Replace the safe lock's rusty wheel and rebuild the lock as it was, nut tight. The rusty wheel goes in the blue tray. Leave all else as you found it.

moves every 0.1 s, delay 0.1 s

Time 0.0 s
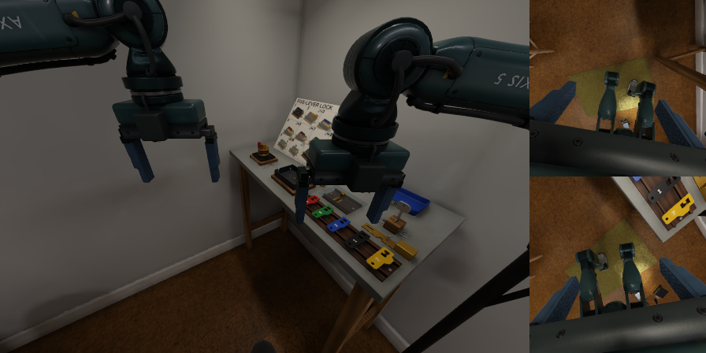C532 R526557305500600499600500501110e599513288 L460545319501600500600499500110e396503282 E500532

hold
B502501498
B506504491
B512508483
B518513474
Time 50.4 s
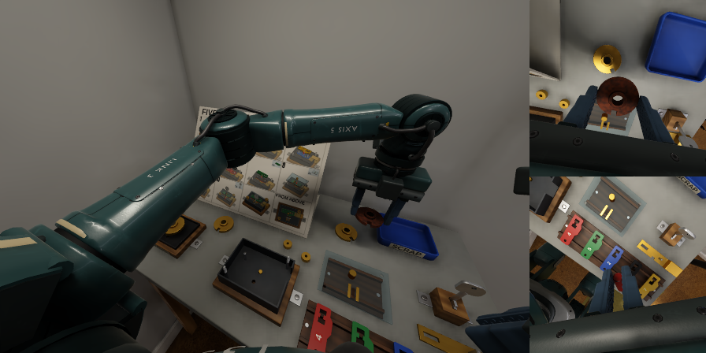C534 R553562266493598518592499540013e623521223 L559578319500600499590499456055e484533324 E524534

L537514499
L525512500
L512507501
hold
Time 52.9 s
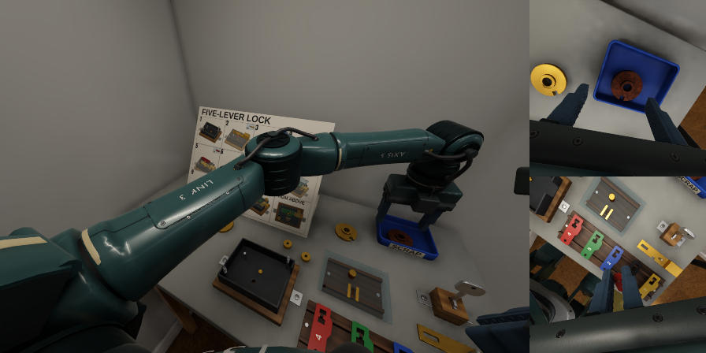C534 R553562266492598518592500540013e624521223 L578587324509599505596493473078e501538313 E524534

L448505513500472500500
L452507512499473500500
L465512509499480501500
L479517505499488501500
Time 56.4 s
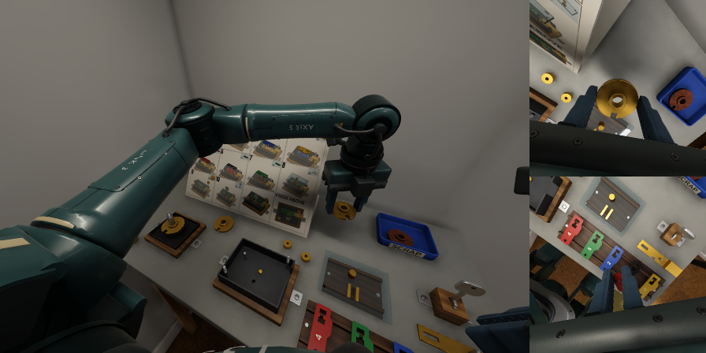C534 R553562266492598518591500540013e624521223 L541577325507600507600493501055e465530331 E524534

L447497490499510501500
L446499494499508501500
L445500499500507501500
L445500502500506501500
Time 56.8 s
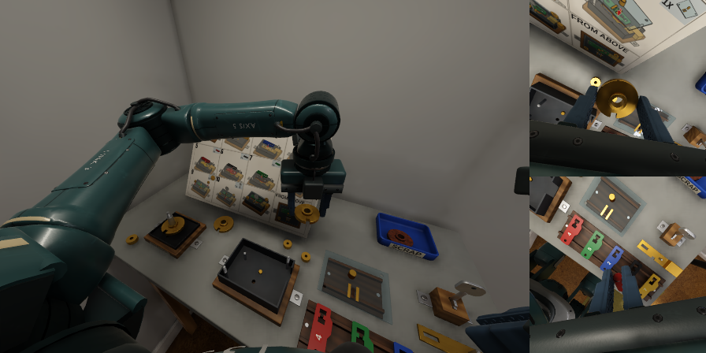C534 R553562266492598518591500540013e624521223 L518576321508600506599493487055e444531334 E524534

L446500504500506501500
L446500505499506501500
L446500505499506500500
L446500505500505500500e443505473
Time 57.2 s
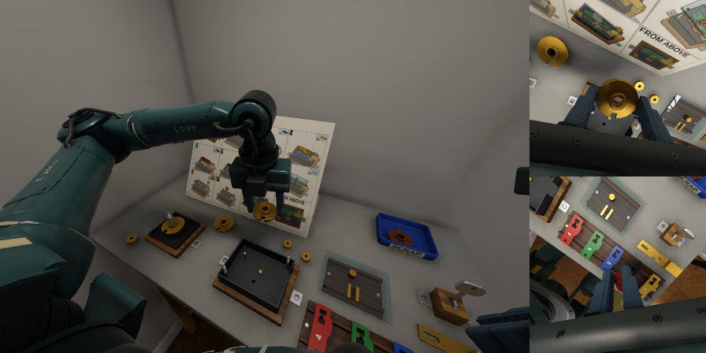C534 R553562266492598518591500540013e624521222 L495576323508600505597493478055e420534330 E524534

L445500505500505501500
L446500505500505501500
L446500505500506501500
L446500505500506501500
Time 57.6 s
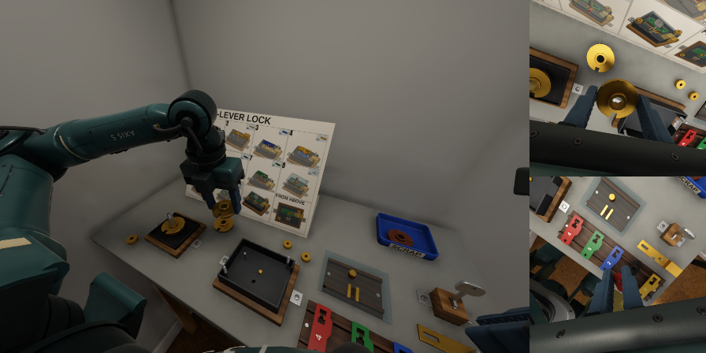C534 R553562266492598518592500540013e624521223 L472576326509599505595493470055e396538316 E524534

L446499504499505500500
L447499504499505500500
L449500505500506501500
L461506504500506501500
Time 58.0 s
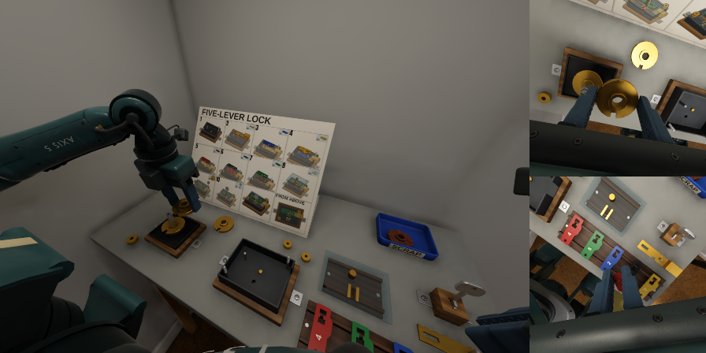C534 R553562266492598518592500540013e624521223 L448576328510599503592492462055e380542297 E524534

L476511502500506501500
L489508501
hold
L500500500
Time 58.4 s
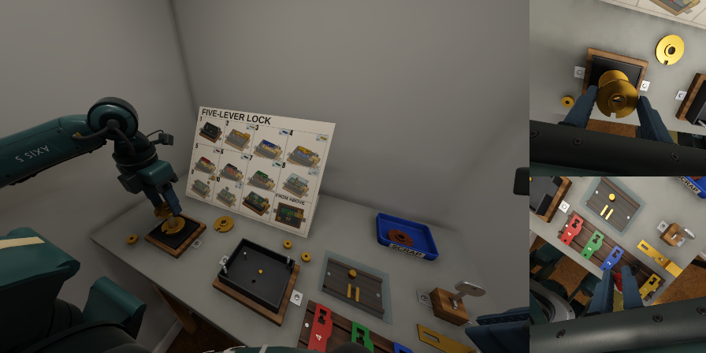C534 R553562266492598518592500540013e624521223 L439579329509600503590493456055e374544286 E524534

hold
L500501500
L501507500
L501513500500501500500
L500512500
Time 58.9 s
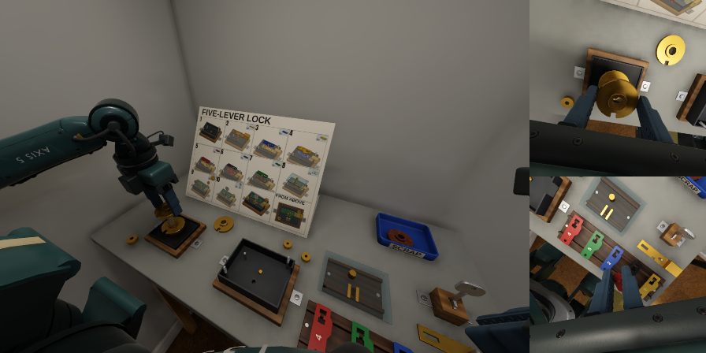C534 R553562266492598518592500540013e624521223 L439580329509600503590493456055e374544286 E524534

L500509500
L500510500
L500512500
L500518500
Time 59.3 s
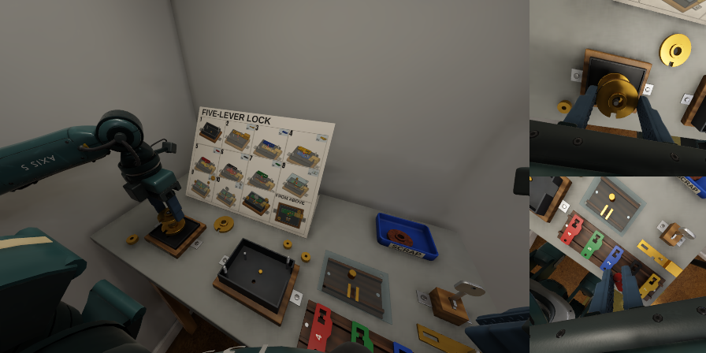C534 R553562266492598518592500540013e623521223 L439584329509600504589494456055e374544285 E524534

L502519500
L502511501500500499500
hold
L502500501
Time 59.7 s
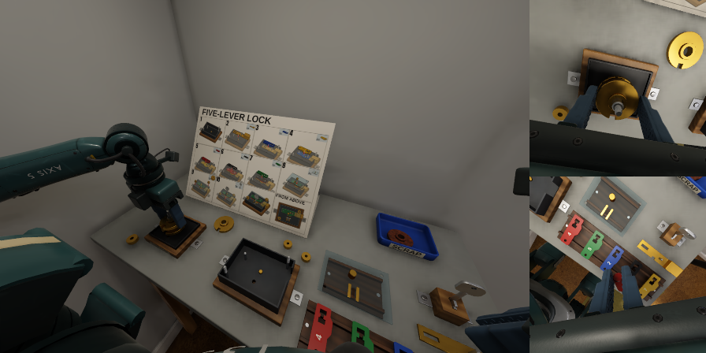C534 R553562266492598518592500540013e624521223 L439590329508600503589494455055e373544284 E524534

hold
hold
L502500500
L501502500500500499512
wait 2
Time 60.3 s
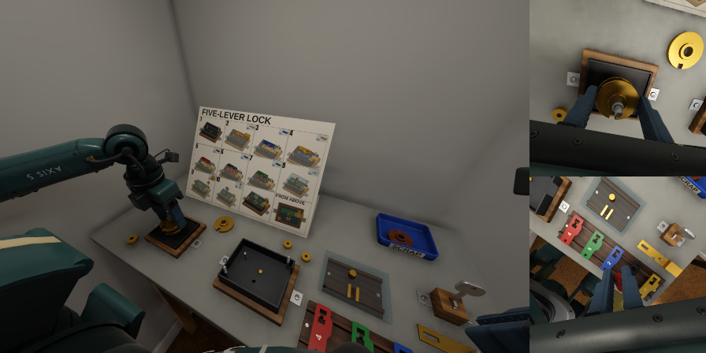C534 R553562266492598518592500540013e624521223 L439591329509600503589493455061e373544283 E524534

hold
hold
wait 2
L501500500500500500460
L501500500500500500460
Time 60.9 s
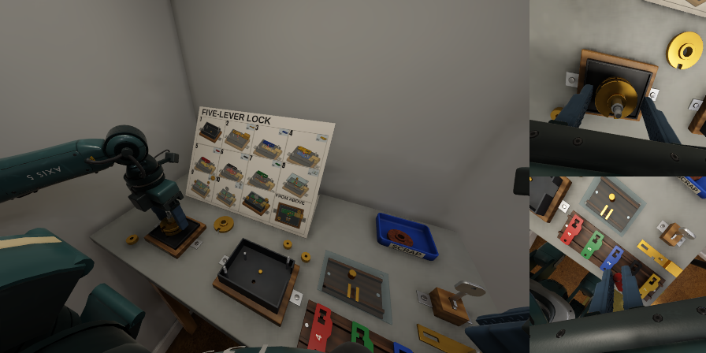C534 R553562266492598518592500540013e624521223 L439591329509600503589493455067e373544283 E524534

L500500500500500500460
L500500499500500500460
L501500498500499500490
L501499499500496500490
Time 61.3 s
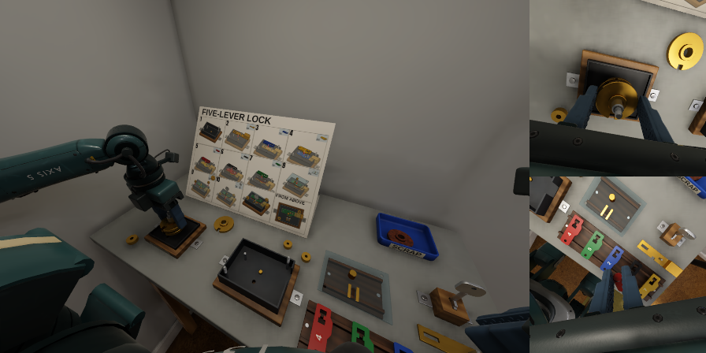C534 R553562266492598518592500540013e624521223 L439591329509600503589493456055e373544283 E524534

L501499499500494500512
L501499499500495500500
hold
hold
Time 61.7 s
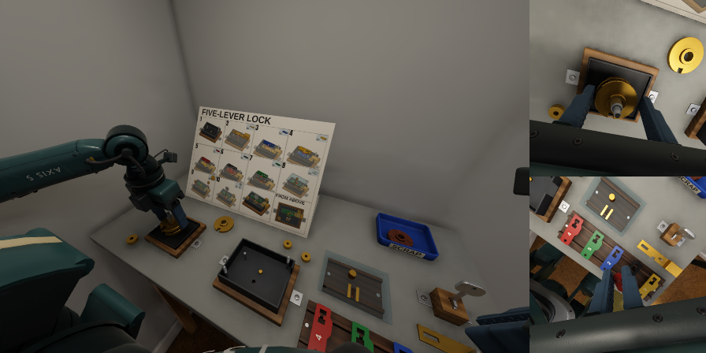C534 R553562266492598518592500540013e624521223 L439591329509600504592494461067e373544283 E524534

hold
hold
L500483500
L502468500500500500511
L516472504500501500500
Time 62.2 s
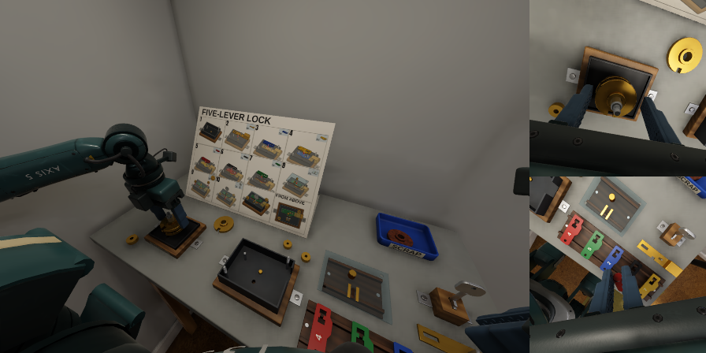C534 R553562266492598518592500540013e624521223 L439588329509600504592493462067e373544283 E524534

L532484508500503500500
L544496512500503500500
Re500500500 L549506512500503500500e529495547
L548517512e531495542
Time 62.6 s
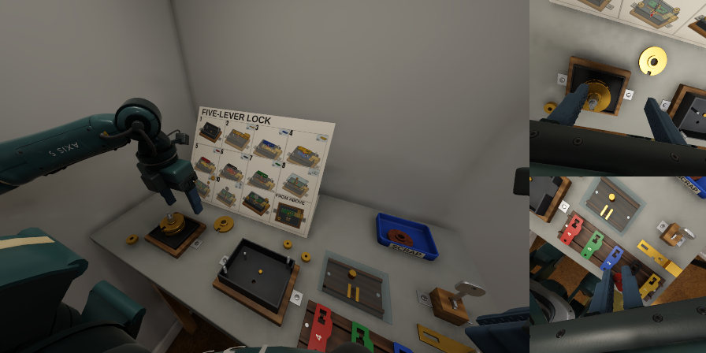C534 R553562266492598518592499540013e624521223 L451580332509600504591493459078e380543298 E524534

L541523511500502500500
L526527506500502499500
L512525502
L503515501
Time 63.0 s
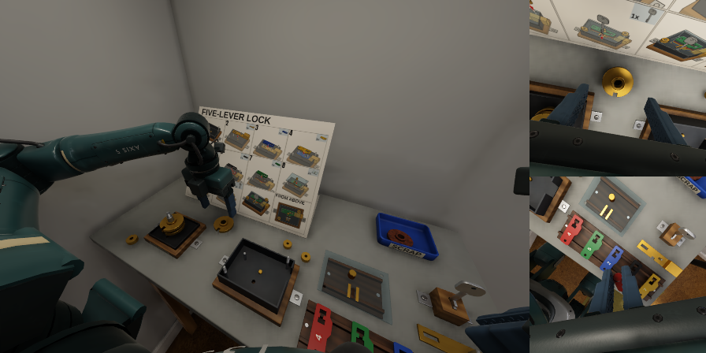C534 R553562266492598518592500540013e623521223 L468589336509600503590493456078e391542312 E524534

L501505500500501500500
L500501500
hold
L499502500500500500492
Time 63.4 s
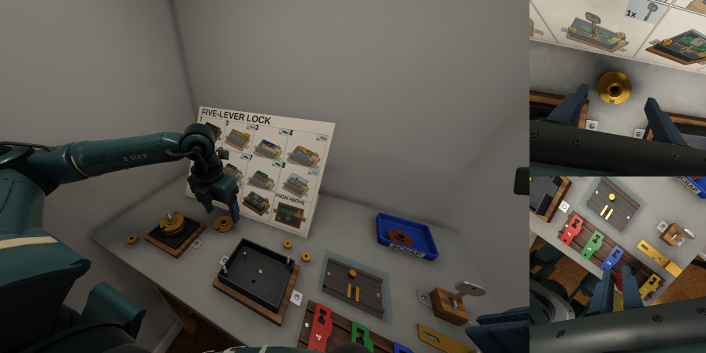C534 R553562266492598518592500540013e624521223 L469593336509600503589493455078e392543313 E524534

L500512501
L501522501
L500523500
L500516500
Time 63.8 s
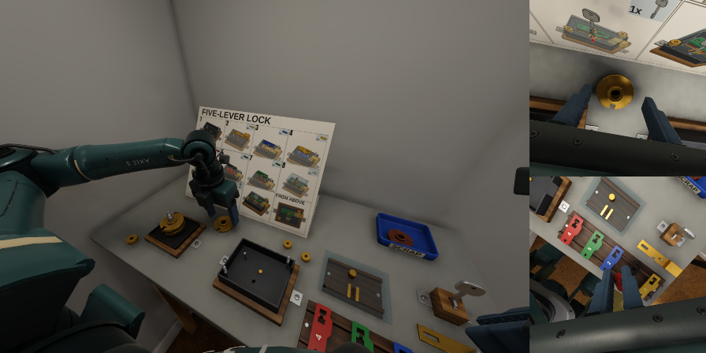C534 R553562266492598518592500540013e624521223 L469598336509600503589493455070e392545313 E524534

L500508500
hold
L500503500500500500460
L500502500500500499460
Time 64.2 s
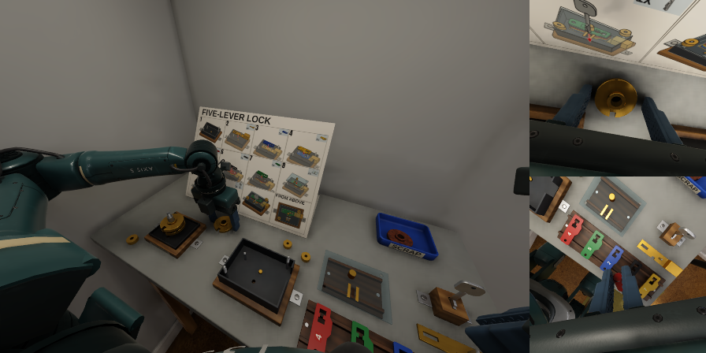C534 R553562266492598518592500540013e624521223 L469602336509600503589494455070e392546313 E524534

L500502500500500499460
L502502499499500499460
L501502499499500499490
L501502499499500499490
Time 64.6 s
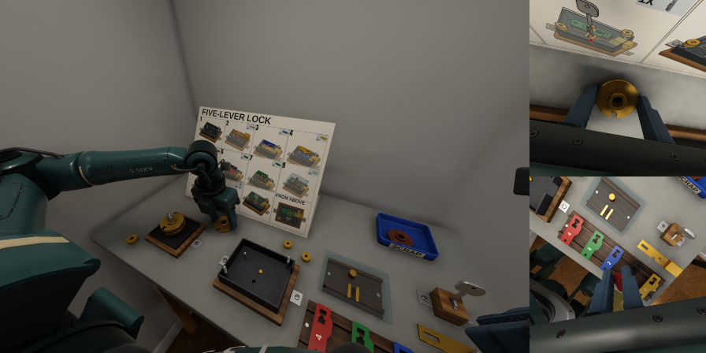C534 R553562266492598518592500540013e624521223 L469602336509600504589494456056e392546313 E524534

L500502499500500499490
hold
hold
L500502499499500500500
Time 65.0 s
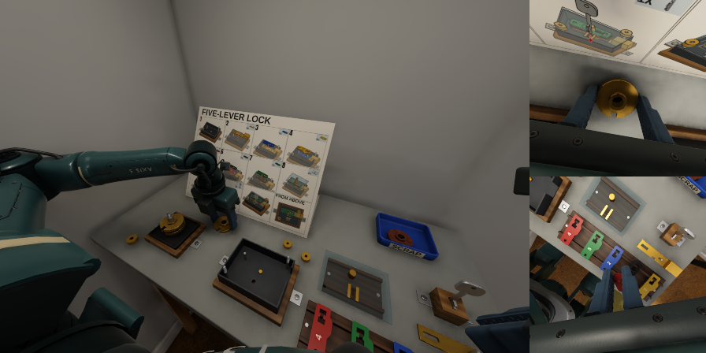C534 R553562266492598518592500540013e624521223 L469602336509600504589494456055e392546313 E524534

hold
hold
L500494499
L500485499
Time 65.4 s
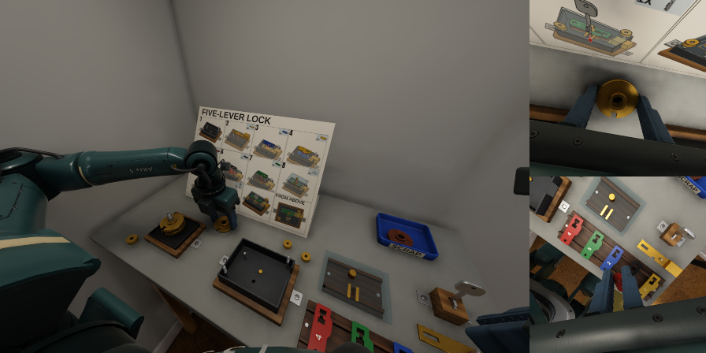C534 R553562266492598518592500540013e624521223 L469602336509600504589494456055e392546313 E524534

L500469500
L498457500
L490455498
L479460495
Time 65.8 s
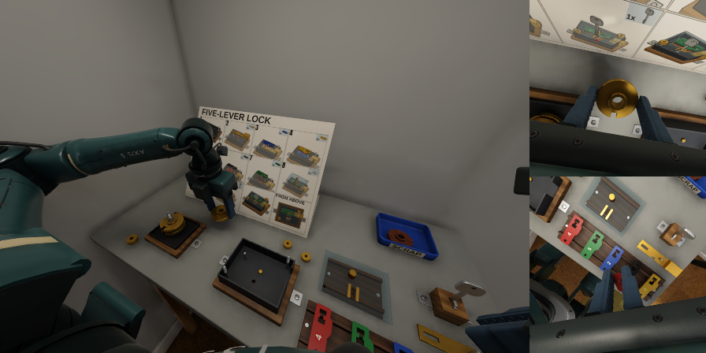C534 R553562266492598518592500540013e624521223 L468588336509600503589493456055e392543313 E524534

L466473491
L456485489
L452492488
L454496489
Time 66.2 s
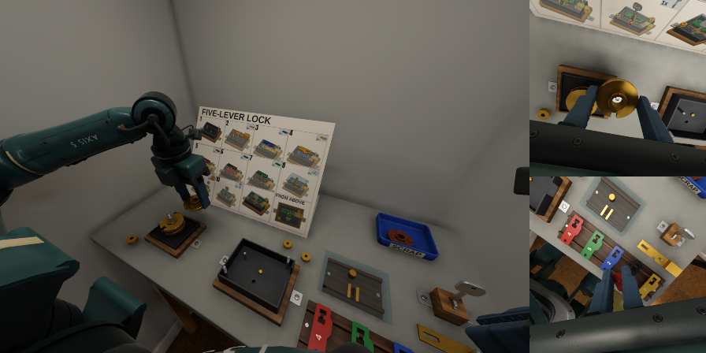C534 R553562266492598518591500540013e624521223 L453577332510599504589493456055e383542302 E524534

L465503491
L478509494499501500500
L490508498
hold
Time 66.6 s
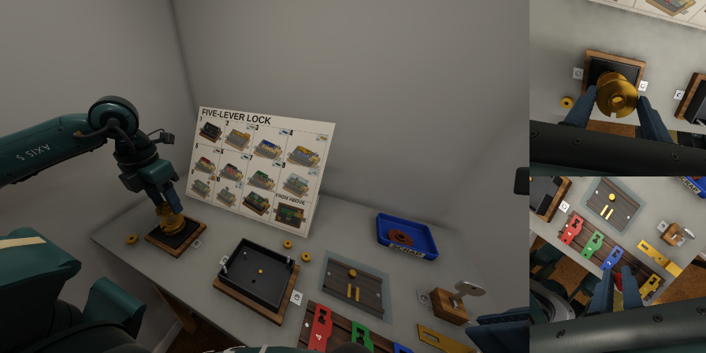C534 R553562266492598518592500540013e624521223 L439579329510599503589492455055e374544287 E524534

hold
L500499500
L500500500
L500506500
L500513500
